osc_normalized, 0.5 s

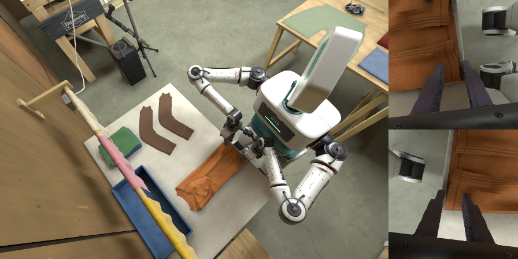R 279 -115 24, 9 11 -99, 98 15 10, 31. L 259 9 25, 15 -17 -97, -98 -15 -12, 33. Base. Camera 655 163 1152, -20 -37 -91, -84 54 -4

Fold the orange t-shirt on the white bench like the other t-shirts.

[0.003, 0.004, -0.029, 0.000, 0.000, 0.000, 0.52, 0.000, 0.000, -0.013, 0.000, 0.000, 0.000, 0.49, 0.000, 0.000, 0.000]
